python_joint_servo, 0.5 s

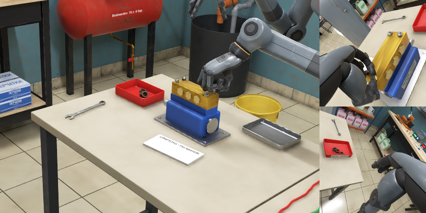R joints 9 10 -18 135 -2 -106 22, 479 -174 263, 0 0 -100, 100 0 0, 96, tips 17 -13 122, 29 106 123, 6 107 125, -18 107 121. L joints -3 51 -26 131 12 -77 61, 477 259 144, -1 -2 -100, -97 -24 1, 3, tips 17 -31 108, 25 -58 110, 6 -44 75, -13 -40 67. Torso joints 739. Base. Camera 634 1745 787, 0 -90 -43, -100 -3 5
right.servo_j([0.165, 0.167, -0.306, 2.357, -0.026, -1.853, 0.381])
right.gripper.move(0.096)
right.move_thumb(0.017, -0.013, 0.122)
right.move_index(0.029, 0.106, 0.123)
right.move_middle(0.006, 0.107, 0.125)
right.move_ring(-0.018, 0.107, 0.121)
left.servo_j([-0.053, 0.888, -0.447, 2.280, 0.211, -1.350, 1.057])
left.gripper.move(0.003)
left.move_thumb(0.017, -0.031, 0.108)
left.move_index(0.025, -0.058, 0.110)
left.move_middle(0.006, -0.044, 0.075)
left.move_ring(-0.013, -0.040, 0.067)
torso.move(0.739)
base.move(0.000, 0.000, 0.000)

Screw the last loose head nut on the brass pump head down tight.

right.servo_j([0.166, 0.167, -0.305, 2.354, -0.026, -1.851, 0.381])
left.servo_j([-0.079, 1.085, -0.373, 2.271, 0.580, -1.017, 0.601])
left.gripper.move(0.000)
left.move_thumb(0.019, -0.048, 0.100)
left.move_index(0.024, -0.042, 0.099)
left.move_middle(0.006, -0.044, 0.070)
left.move_ring(-0.013, -0.041, 0.062)
